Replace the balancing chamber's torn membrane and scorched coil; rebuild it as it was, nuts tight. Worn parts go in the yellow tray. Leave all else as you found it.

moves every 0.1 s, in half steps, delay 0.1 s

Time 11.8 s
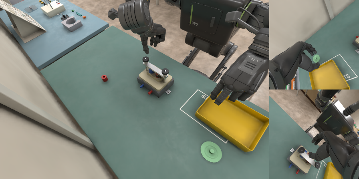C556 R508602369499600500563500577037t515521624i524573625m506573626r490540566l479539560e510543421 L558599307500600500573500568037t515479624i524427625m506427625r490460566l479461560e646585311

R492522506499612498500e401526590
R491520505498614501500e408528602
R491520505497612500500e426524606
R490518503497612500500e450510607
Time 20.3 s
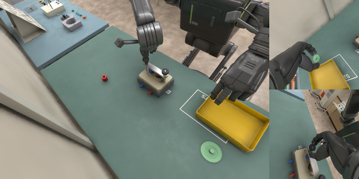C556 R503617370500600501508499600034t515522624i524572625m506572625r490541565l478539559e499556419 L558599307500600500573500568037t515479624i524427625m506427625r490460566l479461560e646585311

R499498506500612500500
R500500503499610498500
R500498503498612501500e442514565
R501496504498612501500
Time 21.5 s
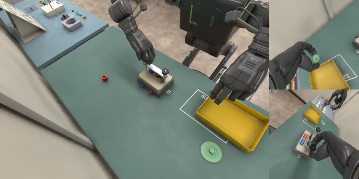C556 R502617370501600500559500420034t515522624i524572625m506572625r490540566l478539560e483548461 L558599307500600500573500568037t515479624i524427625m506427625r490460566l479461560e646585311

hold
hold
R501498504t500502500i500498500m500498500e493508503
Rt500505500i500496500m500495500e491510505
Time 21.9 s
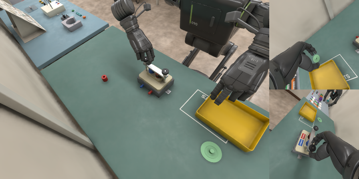C556 R502617370500600500555500417034t515523624i524572625m506572625r490540566l478539560e485545462 L558599307500600500573500568037t515479624i524427625m506427625r490460566l479461560e646585311

Ri500496500
R501498502500498500500t500505500i500496500m500495500e490512500
R501498502500484500500t500499500i500496500m500495500
R500498503500464500500i500496500m500501500
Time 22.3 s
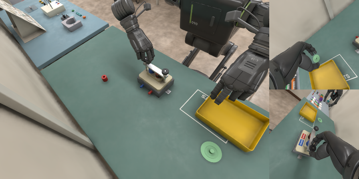C556 R503617370500600500557500418026t515526625i524567625m506566625r490540566l478539560e483547463 L558599307500600500573500568037t515479624i524427625m506427625r490460566l479461560e646585311

R500500503500432500500i500495500m500501500
R500500503500404500500t500503500i500499500m500498500
R498498501500392500500t500508499i500498499m500495499r500500499l501500499
R500498500500388500500t500512497i499496498m500493498r500500497l501500497
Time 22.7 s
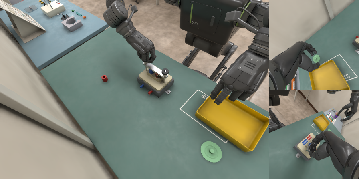C556 R502617370500600500591500459025t516525625i524565626m506566626r490540566l478539560e478557456 L558599307500600500573500568037t515479624i524427625m506427625r490460566l479461560e646585311

R503498503500388500500t500513496i499493497m500493497e523532397
R503498503500388500500r500500497l501500497e539514399
R503496503500388500500t499513497i499492499m499493498r500500497l501501497
R501496504501386502500i499493499
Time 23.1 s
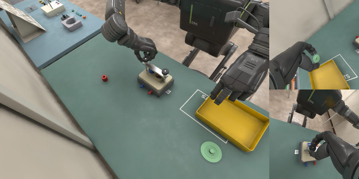C556 R502617370501600500592500539022t516527624i524565625m507565625r490540562l479539556e481564435 L558599307500600500573500568037t515479624i524427625m506427625r490460566l479461560e646585311

R501496504501388502500r500500497l500500498e552496430
R501496502501388502500r500501497l500500498e571456445
R501496502500390503500e574438461
R503496503500388503500e556448480
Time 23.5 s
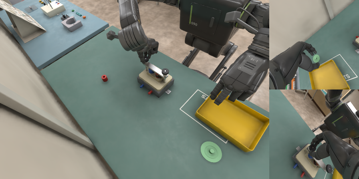C556 R502617370501600500524500597022t516527624i524565626m506565626r490541558l479540553e496558420 L558599307500600500573500568037t515479624i524427625m506427625r490460566l479461560e646585311

R501498504501388502500r500501498l500501499
R500496503500386500500
R500498503498388501500e500470526
R500496503498388501500r499501499l500501499
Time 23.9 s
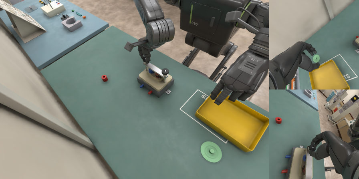C556 R502617370501600501455500589022t516527624i524565626m506564626r490541557l478541552e499554420 L558599307500600500573500568037t515479624i524427625m506427625r490460566l479461560e646585311

R503496503498386501500
R501498502498388501500e474478557
R500498503498390501500
R501496504498388501500
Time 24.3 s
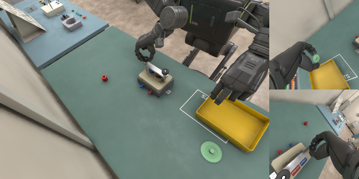C556 R502617370500600501404499527022t515528624i524565626m505565626r490542556l478542551e496549430 L558599307500600500573500568037t515479624i524427625m506427625r490460566l479461560e646585311

R501496504499388498500e447508584
R500498503499388498500
R503498503500388500500t499510497m501494497r500501500
R503498503500390500500t499509498i499494498e446548589
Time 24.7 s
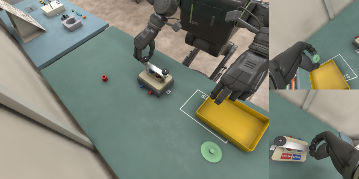C556 R502617370500600500415500448022t515528624i524565626m505565626r490542556l478542551e485550447 L558599307500600500573500568037t515479624i524427625m506427625r490460566l479461560e646585311

R503498503500394500500
R501496504499400498500t501511497i499493498
R501496504497430500500t501513497m500493498
hold
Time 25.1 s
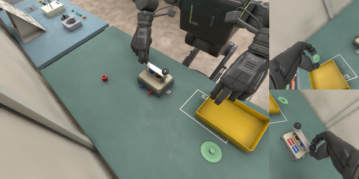C556 R502617370500600500472500404022t514527624i524564625m507565625r490543556l478542551e474561464 L558599307500600500573500568037t515479624i524427625m506427625r490460566l479461560e646585311

R501496502500494500500t501512497
Rt501508498i498494499m500494498
hold
Rt501508498i499495499m500495498
Rt500504499i500498499m500498499
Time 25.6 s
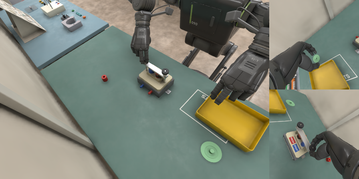C556 R502617370500600499478499402023t515527624i524564626m507565626r490543556l478542551e473564466 L558599307500600500573500568037t515479624i524427625m506427625r490460566l479461560e646585311

Rt500501500i501500500m500501500
R501498504500510500500t500499500i500501500e506488495
R503498503500524500500t500499500i500502500m500502500
R501498502500552500500t500498500i500502500m500502500
R500500503502582499500t500496500i500504500m500504500
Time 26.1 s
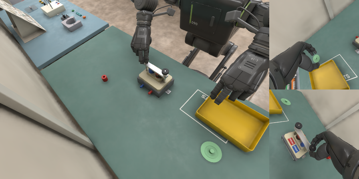C556 R503617370500600499466499406027t514525624i524566626m507568626r490543556l478542551e474561465 L558599307500600500573500568037t515479624i524427625m506427625r490460566l479461560e646585311

R501498502500602500500i500505500m500504500r500499502l500499501e545444422
R501498502500612500500t501498500r500498506l501498505
R501498502501614502500r500499504l500499504e563454403
R500498503501614502500i499500500l500499503
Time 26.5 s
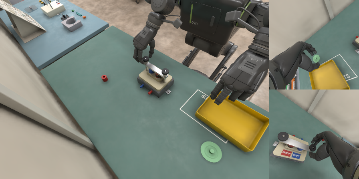C556 R503617370500600499411500454034t515522624i524571626m507572626r490541560l478540554e482552451 L558599307500600500573500568037t515479624i524427625m506427625r490460566l479461560e646585311

R500498503501612502500r500500502l500500502
R500498503500612500500
R500500503500614500500r500500502l501500502e545508425
R500498503500612500500r500500502
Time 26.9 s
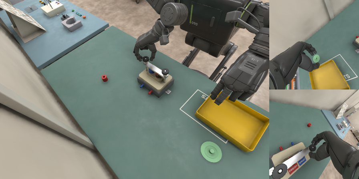C556 R502617370500600500406500534034t515522624i523571626m507572626r490541562l478540557e494548433 L558599307500600500573500568037t515479624i524427625m506427625r490460566l479461560e646585311

R500498503500612500500r500500502l500500502
R500500503500612500500r500500502l500500502
R500498503500612500500e509528467
R500498503500610500500r500499501
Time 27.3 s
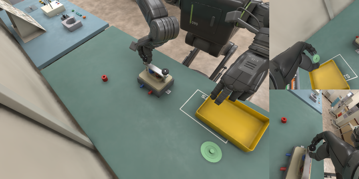C556 R502617370500600500462500592034t515522624i523571626m507572626r490541565l478540559e499553421 L558599307500600500573500568037t515479624i524427625m506427625r490460566l479461560e646585311

R500498503500612500500e492520493
R499498506500612500500r500499501
R499498506500610500500
R500498503499612498500e454514539
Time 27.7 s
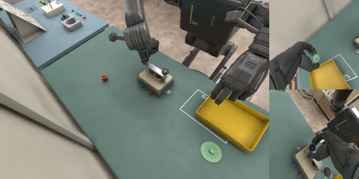C556 R503617370500600501541499591034t515522624i523571626m507572626r490540566l478540559e498557420 L558599307500600500573500568037t515479624i524427625m506427625r490460566l479461560e646585311

R500498503497612500500e441514560
R501498504498610501500
R501498504500610500500
R503498503499610498500
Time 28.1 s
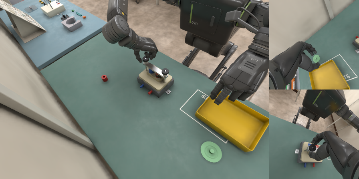C556 R502617370500600501595500531034t515522624i523571626m507572626r490540566l478540560e487558432 L558599307500600500573500568037t515479624i524427625m506427625r490460566l479461560e646585311

R501498504497612500500
R501498504498612501500e480474603
R501498504498612501500e488478597
R503496503498612501500
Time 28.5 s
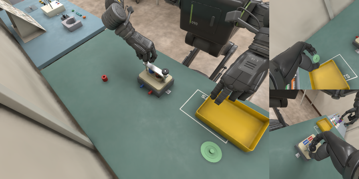C556 R502617370500600501588500452034t515522624i523571626m507572626r490540566l478540560e482553451 L558599307500600500573500568037t515479624i524427625m506427625r490460566l479461560e646585311

R503494503496584501500
R503496503496538501500
hold
R498500501500500500500
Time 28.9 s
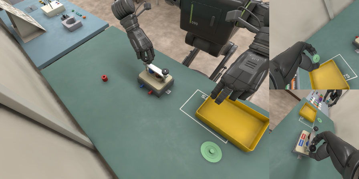C556 R503617370500600499555499416034t515522624i523571626m507572626r490540566l478540560e485544463 L558599307500600500573500568037t515479624i524427625m506427625r490460566l479461560e646585311

Rt500501500i500498500m500498500
Rt500505500i500493500m500493500e496506501
Rt500505500
R503498503t500505500i500493499m500493499e491510502
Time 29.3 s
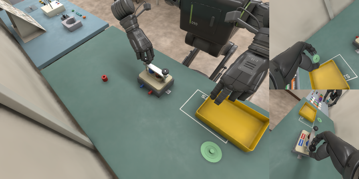C556 R502617370500600500555499417028t515525625i523567626m507568626r490540566l478540560e485545463 L558599307500600500573500568037t515479624i524427625m506427625r490460566l479461560e646585311

Rt500501500i500497499m500498499e490512500
R500498503500490500500t501506499i500496499m499497499r500500499
R500498503500474500500t501511497i499495499m499495498r500500497l501500498
R500498503500444500500t501514496i499493498m500493497
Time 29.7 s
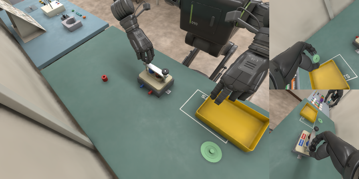C556 R502617370500600500559500420024t515526625i524565626m506565626r490540566l478540559e483547463 L558599307500600500573500568037t515479624i524427625m506427625r490460566l479461560e646585311

R500498503500414500500r500500497l501501497
R501498502500394500500t500513497i499492498m500493498r500500497
R501498502500388500500r500500497l501500498
R501498502500388500500r500500497l500500498
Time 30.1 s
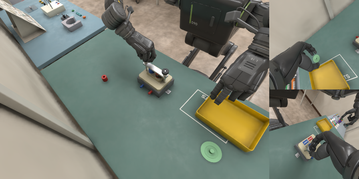C556 R502617370500600500596500471022t516527624i524564626m506564625r490540562l479540556e478558453 L558599307500600500573500568037t515479624i524427625m506427625r490460566l479461560e646585311

R501498502500388500500l500500498e535518400
R501498502500388500500r500501497l500500498
R501498502501390502500
R501498502501388502500t498513497r500501498l500501498e548508426
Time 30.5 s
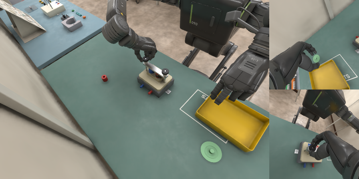C556 R502617370501600500586499551022t517527624i524564626m506564626r490540559l479540554e483564433 L558599307500600500573500568037t515479624i524427625m506427625r490460566l479461560e646585311

R501498502500390503500e562470443
R501498502500388503500e576440457
R503498503500386503500r500501499l500501499e564444474
R501498502501388502500
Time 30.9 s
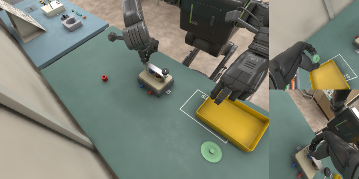C556 R502617370501600500523500597022t517527624i524564626m506564626r490541557l478541552e495559420 L558599307500600500573500568037t515479624i524427625m506427625r490460566l479461560e646585311

R501498502501386502500e519470508
R501498502498388501500t497513496r499501499
R503496503498388501500
R503498503498388501500e487470544
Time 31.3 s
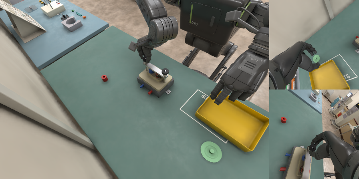C556 R502617370500600501437499577022t516527624i524564626m506564626r490542556l478542551e499551423 L558599307500600500573500568037t515479624i524427625m506427625r490460566l479461560e646585311

R501498502498386501500
R503498503498386501500
R501498504497386500500e458490575
R501498504499384498500
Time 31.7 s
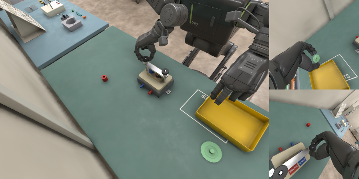C556 R502617370500600501400500506022t515527624i524564626m506565626r489542556l478542551e492548436 L558599307500600500573500568037t515479624i524427625m506427625r490460566l479461560e646585311

R503498503500386500500
R503498503497386500500
R501498504497386500500e442542598
R501498504497390500500
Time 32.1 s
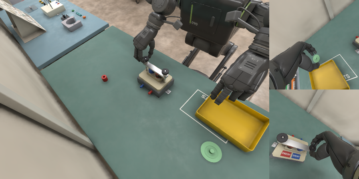C556 R502617370500600501421500439022t514527624i524564626m506565626r489542556l478542551e483551450 L558599307500600500573500568037t515479624i524427625m506427625r490460566l479461560e646585311

R501498504499396498500
R501498504499414498500
R501496504497452500500
hold
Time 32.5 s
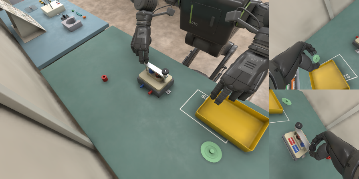C556 R502617370500600500476500403022t514527624i524564626m506565626r489542556l478542551e474562465 L558599307500600500573500568037t515479624i524427625m506427625r490460566l479461560e646585311

hold
hold
Rt500508498i499495498m500496498
R500498503500502500500t500501500i500499500m500499500
R500498503500512500500t500499500i500501500m500501500
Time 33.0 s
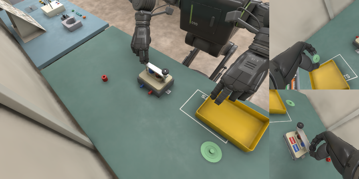C556 R502616370500600500478499402022t515527624i524564626m506565626r489542556l478542551e473563466 L558599307500600500573500568037t515479624i524427625m506427625r490460566l479461560e646585311

R501498504500530500500t500499500i500501500m500501500e513474487
R501498504500562500500t500498500i500502500m500502500
R501498502500590500500t500498500i500502500m500502500
R501498502500606500500t500496500i499506499m500506499r500499502l500499502
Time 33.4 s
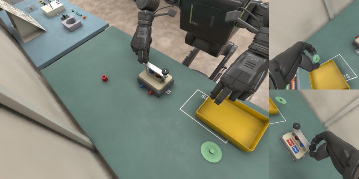C556 R502616370500600500448500415028t515525624i524567626m506568626r489542556l478542551e478556459 L558599307500600500573500568037t515479624i524427625m506427625r490460566l479461560e646585311

R501498502500612500500t500498500m500505499r500499504l500499503e558448407
R501498502500614500500i500503500m500503499r501497505l501498505
R501498502501612502500r500499506l501499503
R500498503501612502500m500499500e557490411
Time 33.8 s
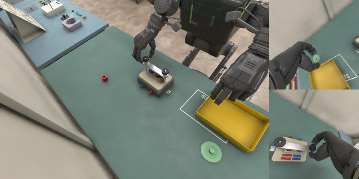C556 R502616370500600499405500469035t514522624i524572625m506572625r490541560l478541554e487549445 L558599307500600500573500568037t515479624i524427625m506427625r490460566l479461560e646585311

R500500503500612500500r500501503l500500502
R503498503500612500500r500500502
R501500504502610499500r500500502e535518438
R500500503500610500500l500500501
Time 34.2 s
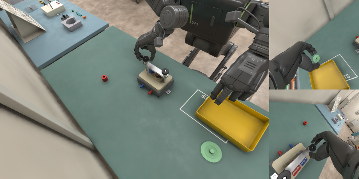C556 R502616370499600500413499550034t514522624i524571626m506571625r490540564l478540557e497549428 L558599307500600500573500568037t515479624i524427625m506427625r490460566l479461560e646585311

R500498503500612500500r500500501
R500498503500612500500
R500498503500610500500e496526483
R500498503500610500500l501499501
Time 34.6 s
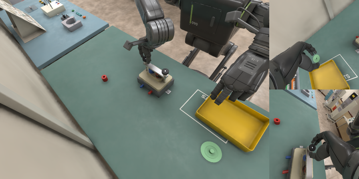C556 R503616370500600501477499597034t514522624i524571626m506571625r490540566l478540558e500554420 L558599307500600500573500568037t515479624i524427625m506427625r490460566l479461560e646585311

R500498503498612501500
R498498504498614501500
R499498506500614500500e454508545
R501498504499612498500e440514563
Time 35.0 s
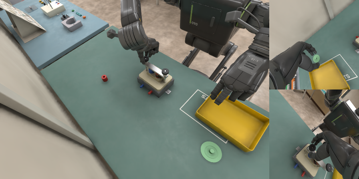C556 R502616370500600500556500583034t514522624i524571626m506571625r490540566l479539559e495557422 L558599307500600500573500568037t515479624i524427625m506427625r490460566l479461560e646585311

R501498504497610500500
R501498504497612500500
R503496503500612500500
R503498503500612500500e475476597
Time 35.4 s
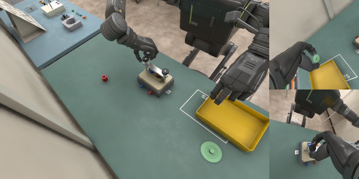C556 R502617370500600500599500515034t514522624i524571626m506571625r490540566l479539559e484557438 L558599307500600500573500568037t515479624i524427625m506427625r490460566l479461560e646585311

R500498503498612501500e481478600
R501498504496608501500e491476594
R501498504496604501500e511462578
R503496503497570500500
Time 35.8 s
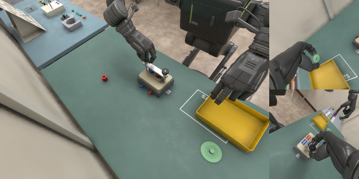C556 R502617370500600500572500431034t514522624i524571626m506571625r490540566l479539559e482549461 L558599307500600500573500568037t515479624i524427625m506427625r490460566l479461560e646585311

R503496503497530500500
R501498502
hold
Rt501502500i500497500m500498500
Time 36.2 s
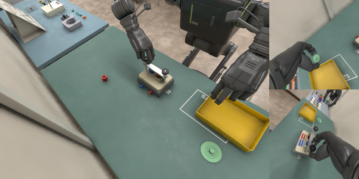C556 R502616370501600499555499416034t514522624i524571626m506571625r490540566l479539559e484546464 L558599307500600500573500568037t515479624i524427625m506427625r490460566l479461560e646585311

Rt501505500i500494500m500495500e496506498
Ri500494500
Rt500504500i500494500m500495500e492512499
Rt500499500i500494500m500495500
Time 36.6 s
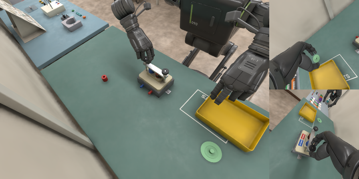C556 R502616370500600499555499417027t515525624i524566626m506567625r490540566l479539559e483547464 L558599307500600500573500568037t515479624i524427625m506427625r490460566l479461560e646585311

R501500502500486500500t500501500i499498500m500499500e485522494
R500498503501468502500t500506499i499497499m500498499r500500499
R498500504501438502500t501512497i499496498m500497498r500500497l500500498
R500498503500410500500t500513497i499494498m500496498l501500497
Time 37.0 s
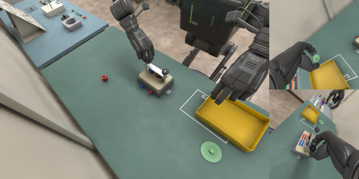C556 R503616370500600500564500423025t515525625i524564626m506565626r490540566l479539559e480551463 L558599307500600500573500568037t515479624i524427625m506427625r490460566l479461560e646585311

R500498500500394497500t500512497i499493498m500495498r500500497
R500498500500386500500i499492498r500500497l501501497
R501498502500386500500t499512497r500500497
R501498502500388500500r500500497l500500498e537516396
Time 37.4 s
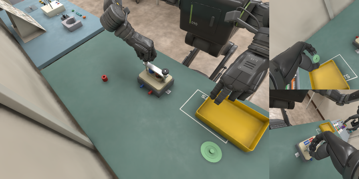C556 R502616370500600500600500495023t516527624i524564626m506566625r490540562l479540555e478565442 L558599307500600500573500568037t515479624i524427625m506427625r490460566l479461560e646585311

R503498500500386500500r500501497l500500498
R503498500501388502500
R503498500501388502500r500501498l500501498e555494428
R503498500501392502500e571454445
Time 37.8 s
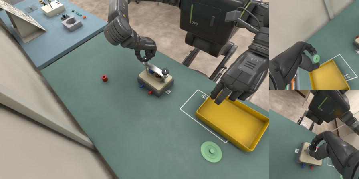C556 R502616370501600500578500562023t516527624i524564626m506565625r490541559l479540553e485566428 L558599307500600500573500568037t515479624i524427625m506427625r490460566l479461560e646585311

R504496502501392502500r500501498l500501498e580434456
R504496502500390500500e562446475
R503498503500388500500
R503498503498388501500t497512497r499501499l500501500
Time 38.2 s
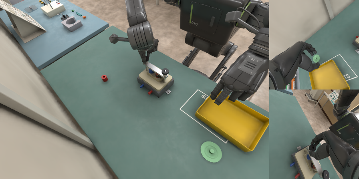C556 R502616370501600501510499599023t517527624i525564626m506565625r490542557l478541551e498556419 L558599307500600500573500568037t515479624i524427625m506427625r490460566l479461560e646585311

R503498503498388501500e508468519
R503496503498388501500
R503496503498388501500
R503498503498388501500
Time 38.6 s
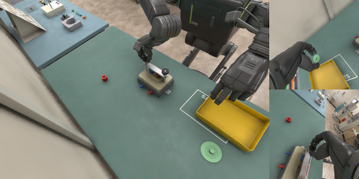C556 R502616370500600501434500575023t516527624i525564626m506565625r490542556l478542551e499550424 L558599307500600500573500568037t515479624i524427625m506427625r490460566l479461560e646585311

R503498503498386501500e466484563
R501498504500386500500
R501496504500386500500
R501498504498388501500e445516588
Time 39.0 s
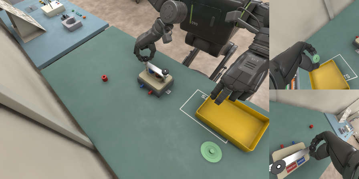C556 R502616370500600501400500504023t515527624i524564626m506566625r490542556l478542551e492547437 L558599307500600500573500568037t515479624i524427625m506427625r490460566l479461560e646585311

R501498504497386500500
R501496504499386498500
R501498504499392498500e449552587
R501498504497396500500
